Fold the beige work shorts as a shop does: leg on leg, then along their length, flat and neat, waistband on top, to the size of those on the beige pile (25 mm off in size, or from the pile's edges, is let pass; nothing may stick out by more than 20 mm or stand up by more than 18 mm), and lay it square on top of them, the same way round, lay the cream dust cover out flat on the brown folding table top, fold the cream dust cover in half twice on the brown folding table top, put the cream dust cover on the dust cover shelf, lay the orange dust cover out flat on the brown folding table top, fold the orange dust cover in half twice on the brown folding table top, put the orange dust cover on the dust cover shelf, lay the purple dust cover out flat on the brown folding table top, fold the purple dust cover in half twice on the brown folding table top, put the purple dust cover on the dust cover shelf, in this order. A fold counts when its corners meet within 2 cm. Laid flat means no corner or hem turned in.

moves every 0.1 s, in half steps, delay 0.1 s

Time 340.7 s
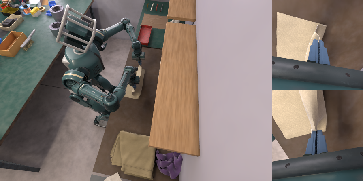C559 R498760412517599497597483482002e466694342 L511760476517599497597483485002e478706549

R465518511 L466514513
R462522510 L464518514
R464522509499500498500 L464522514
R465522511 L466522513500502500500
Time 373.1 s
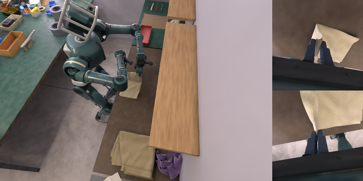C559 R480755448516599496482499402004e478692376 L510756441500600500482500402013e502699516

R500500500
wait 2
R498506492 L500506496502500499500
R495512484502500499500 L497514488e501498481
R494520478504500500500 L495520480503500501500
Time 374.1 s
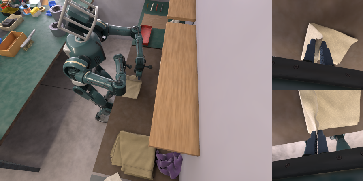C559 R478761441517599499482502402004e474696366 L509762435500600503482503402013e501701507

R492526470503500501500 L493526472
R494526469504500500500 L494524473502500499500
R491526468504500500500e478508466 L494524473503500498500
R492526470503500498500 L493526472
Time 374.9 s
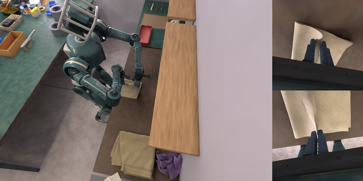C559 R474773428518598504482507402004e465701351 L506773423501600508483508402013e498707491

R492526470 L493526472503500498500
R492526470503500498500 L493524472503502498500
R491526473503500498500 L491524473503502498500
R492524474 L493522476
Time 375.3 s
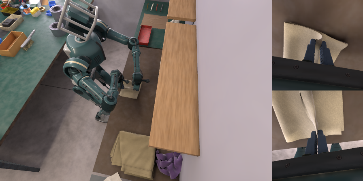C559 R473779421519598507482510402004e458704344 L504778417502599511482511402013e495710483

R493520476503500501500 L497520479502500499500
R494514482 L497516483
R496510489 L497510488502500499500
R497506495 L500504496
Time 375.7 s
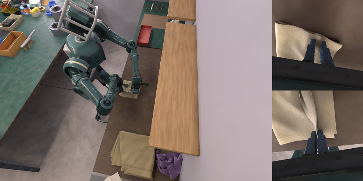C559 R471782417519598509482512402005e454706341 L503782412502599512482513402013e492712478

R499502498500500500500 L500502500
hold
hold
R499500498500500500525 L500500500500500500521
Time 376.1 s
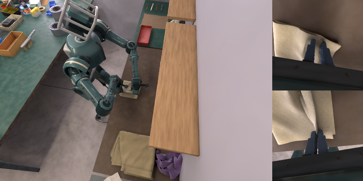C559 R471783416519598509482512402005e454706340 L503783412502599513482513403015e492712478

hold
hold
hold
hold
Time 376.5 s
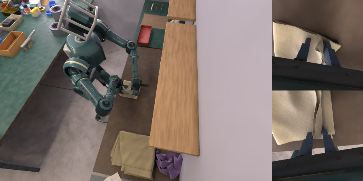C559 R471783416519598509482512402030e453706340 L503783412502599513482513403034e492712478

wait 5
R498500497497500502500 L499500494497500502500
R498502492494500501500 L499500487492498502500
R496502486491500501500e507490505 L499502482490498503500e500498500
R492500479489502502500 L498502476489500502500
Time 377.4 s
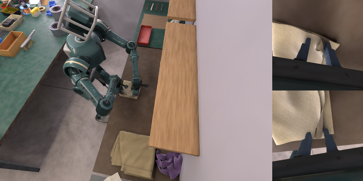C559 R471783415518598506482509402030e454705341 L503783410501600509483509402034e492712478

R493500476489502502500 L496500472489500502500
R493502476490500503500 L496500472492500502500
R495502475490500503500 L496502472492500502500
R496500477492500502500 L495500475491500501500
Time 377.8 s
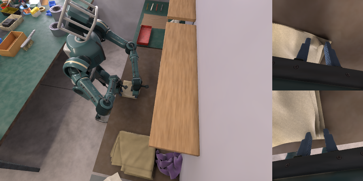C559 R469783410517599498481501402030e454703340 L503783404500600502482502402034e490713476

R497492483494500501500 L496492481491500501500
R499484491496500500500 L498486489
R502480499 L502480499498500501500
R504478502 L500476504
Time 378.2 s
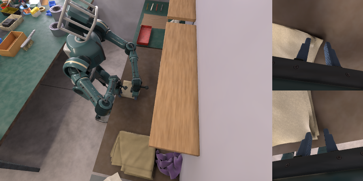C559 R469781407516599494481497402030e453701339 L502781401499600497482497402034e491712476

R505476504498500501500 L501476506
R505476504 L502478508
R506480506 L502480508
R503484505 L500482507
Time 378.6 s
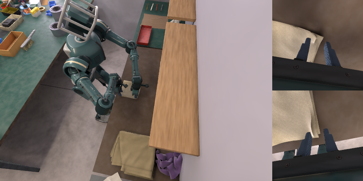C559 R470776408516599493481496402030e454699340 L502775403499600497482497402034e492710478

R503486505 L499486505
R502490503 L500490504
hold
R500498500
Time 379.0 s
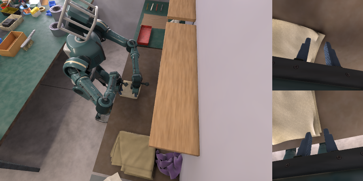C559 R471773409516599493481496402030e455698340 L502773404499600497483497402034e493709479

hold
L500500500
R500502500500500500470 L501500502500500500466
R500502504 L502502503
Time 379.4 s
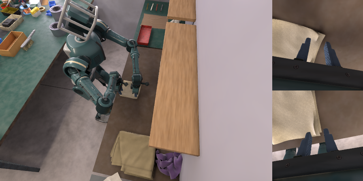C559 R471773409516599493481496402030e455698340 L502773404499600497483497402034e493709479

R501504509501500502500e510498510 L502502508
R502506515502500503500 L504506514
R500508521502500503500 L504508519502500499500e507496512
R500508523502500503500 L504508519
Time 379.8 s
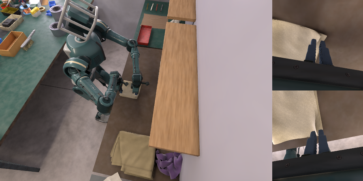C559 R471774412514599494481497402000e458698343 L503774407499600498483498402000e494709482

R501510522505500504500 L504508519502500499500
R502512520505500504500 L504512519
R501514518503500505500 L505514516502500499500
R500518512503500505500 L502516508502500499500
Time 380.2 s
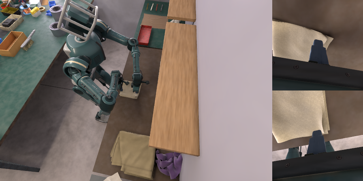C559 R471777416511599496481498402000e461701346 L504776410500600499483499402000e495710485

R498520504503498505500 L501520502502500499500
R498520497 L500520496
R496520493 L498520489
R496516489 L498516485
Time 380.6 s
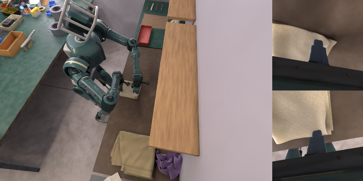C559 R470781416508600498482499402000e460703346 L504780410500600500483500402000e494712483

R496512486 L497512483
R495510484 L497510483
R496506486 L495506484
R497502488 L497502488
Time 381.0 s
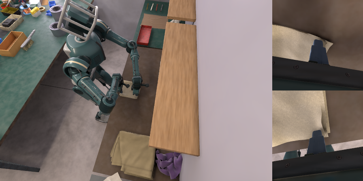C559 R470784413508600498482499402000e457704343 L503783407500600500482500402000e492713479

R497500490 L498500492
L500500496
hold
hold
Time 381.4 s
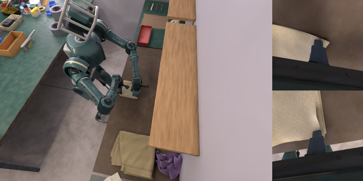C559 R469784412508600498482499402000e456704342 L503783405500600500482500402000e491713478

hold
R500502500 L500502500
R500506500 L500508500
R500510500 L500512500
R502510499 L500510500
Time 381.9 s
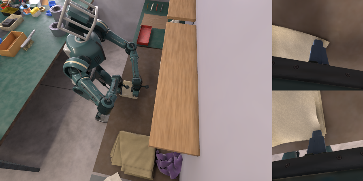C559 R469785412508600498482499402000e456704342 L503785405500600500482500402000e491714478

R502508499 L500510500
R502510499 L500512500
L500514500
hold
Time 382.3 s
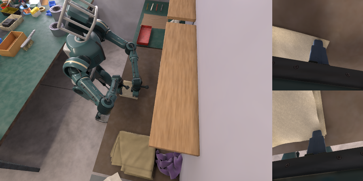C559 R469785412508600498482499402000e456705342 L503785405500600499482499402000e491715477

hold
L498512501
hold
R502508499
hold
L500510500
hold
hold
L498512501
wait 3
R502510499
hold
hold
R504500500501502497540 L498502501503500501540
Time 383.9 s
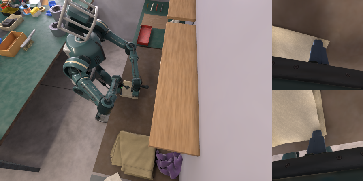C559 R469785412508600498482499402000e456705342 L503785405501600499482499402000e491715478

R506490499501502497540 L499492503503500501540
R509476499500502496540 L500478504501500502540
R510464501500502496540 L501464509501500502538
R512462505499500494533 L502462515501500502500
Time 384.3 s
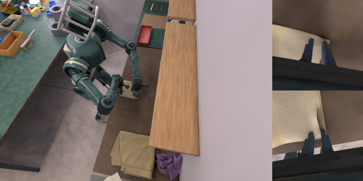C559 R471780412511599498481500402026e456702342 L503781406500600501482501402030e492713479

R513464506498500492500 L505466520502500503500
R512470509499500494500 L507470524500500504500
R510472510499500494500 L509472527500500504500
R509474511499500494500 L509474527
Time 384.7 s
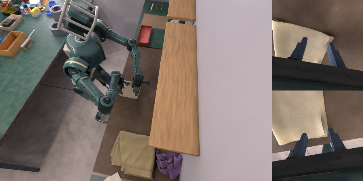C559 R473773413516599497481500402050e457699343 L504774411497600501482500402050e495709484

R510476513500500496500 L510474529502500503500
R510478510500500496500e511484512 L509478527
R509480508e510482510 L507482524
R504486507499500498500 L504486519501500502500
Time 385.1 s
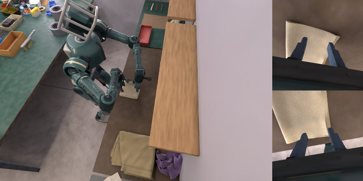C559 R475768416519598496481500402050e460696345 L506769417495600502482501402050e498707490

R505490504 L503488512
hold
L501500502
hold
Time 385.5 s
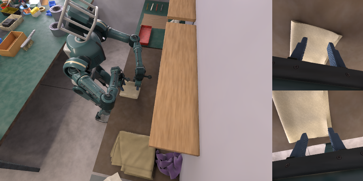C559 R476767416520598496481500402050e460695345 L506767419495600502482501402050e498707492

hold
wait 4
R497506499500500500460 L496506493500500500460
R494512497501500502460 L494512485500500500460
R490520494501500506460 L491520477499500498460e492502479
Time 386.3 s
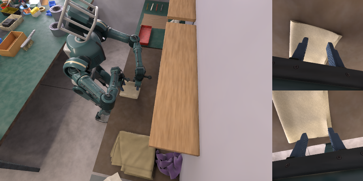C559 R475768416519598496481500402042e460696345 L506769417495600502482501402037e498707490

R487526494501498506460 L490524471498502497463
R486528492501498506467 L488524468498500497500
R484530493501500509500 L486528469498500497500
R487532494502500511500 L488532472499500494500
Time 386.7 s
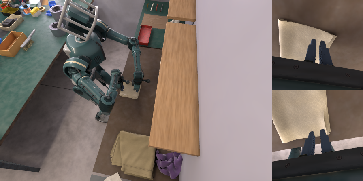C559 R472774414513599497481500402006e458699344 L503774410497600501482500402001e495709484

R490534494502498511500 L492534479499500494500
R494534494 L496534486
R497532495501500502500 L499532494
R499526498 L499524498
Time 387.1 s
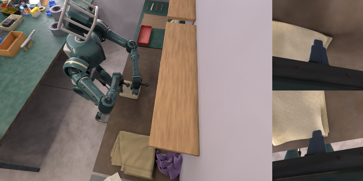C559 R471782413509600498482500402000e457703343 L502781407500600501482501402000e493713480

R500518500 L499516498
R500508500 L500508500
hold
L500500500
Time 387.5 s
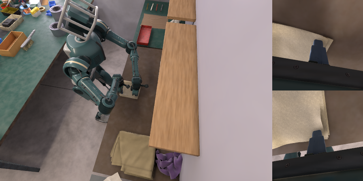C559 R471784413509600498482500402000e457705343 L502784407500600501482500402000e492714480

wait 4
R500502500 L500502500
hold
R500502500 L500502500
L500502500
hold
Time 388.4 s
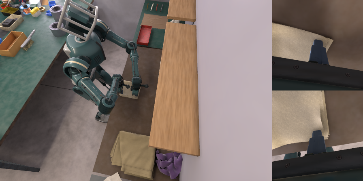C559 R471784413509600498482500402000e457705343 L502784407500600500482500402000e492714480

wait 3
R499502498 L499500498
R498502497 L500502496
R498502492 L499502494
R498502492 L499502494
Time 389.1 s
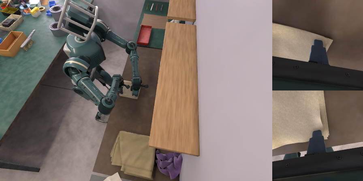C559 R471784413509600498482500402000e456705343 L502784406500600501482500402000e492715479

R499502494 L499502494
R497502495 L499504494
R496502493 L499504494
R498502492 L499502494
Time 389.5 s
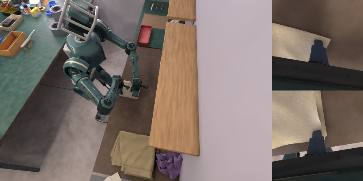C559 R470785411509600498482500402000e455705341 L502785405500600501482500402000e491715477

hold
hold
L500502500
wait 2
R500502500 L500502500
R500504500 L500504500
R499506498 L500506500
hold
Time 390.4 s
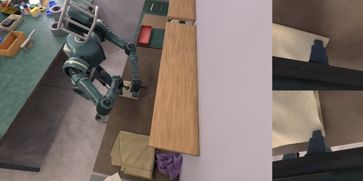C559 R470785410509600498482500402000e455705341 L502785404500600500482500402000e490715477

L500508500
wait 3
L500506500
hold
hold
R502498499500500500540 L502498499500500500540
R503488498499500498540 L502488499500500500540
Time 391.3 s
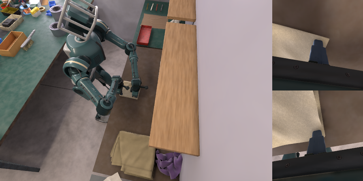C559 R470784410509600498482500402006e454705341 L502785404500600500482500402005e490715477

R505474501498500497540 L504474502500500500540
R506462503498500497539 L506462506500500500540
R506460503499500494500 L507460512501498502540
R508466502499500494500 L507466519500498504533
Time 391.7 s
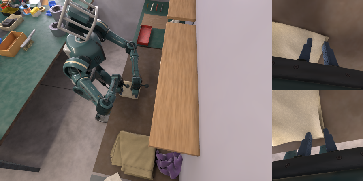C559 R471778411512599497482499402038e455702341 L503778406499600500482500402036e492712479

R509470504499500494500 L507470528500500504500
R508472507499500494500 L507472533
R510472506 L506474534502500503500
R510474506500500496500 L505476532
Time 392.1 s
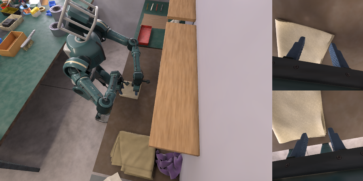C559 R473771412516599497482500402050e456699341 L504772412497600501482500402060e496709486

R509480504 L505478529499500503500
R506482503498500497500e508482507 L503480526499500503500
R506486503 L504486519
R504490502 L503492512501500502500e505488509
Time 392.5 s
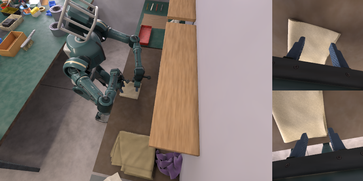C559 R475767413519598496482499402050e457695342 L505768418495600500482499402060e498708492

L501496506
hold
hold
hold
R504498491501494497500 L501500509499500498488
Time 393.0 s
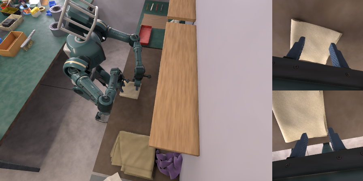C559 R475767413519598496482499402050e457695342 L505767419495600501483500402060e499706493

R508494477500488496500 L502498520499500494500
R512492465500482496500 L505498529497500490500
R515490459501478495500 L505498536496500489500
R514486457501476495500 L501498538496500489500
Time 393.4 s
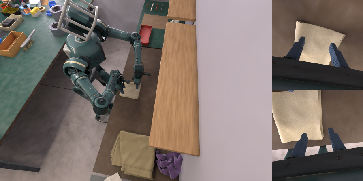C559 R478765405523597500497501400050e448693335 L506767426502600498482499402056e500706500

R514484457500474493500 L499498535495500487500
R514484460500474493500 L500500532495500487500
R515484461499476494500 L499500531496500489500
R514484464499476494500 L499500526496500489500
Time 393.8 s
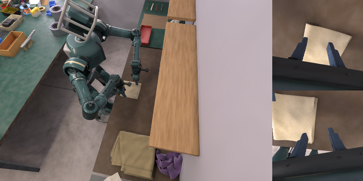C559 R481761397527596504514500401050e436691328 L505766432511599495482497402048e501705510

R512484465501474495500 L499500522495500487500
R511484468502476492500 L496498516496500486500
R512484472502476492500 L494498510496500486500
R510484478504476491500 L495502507497500488500
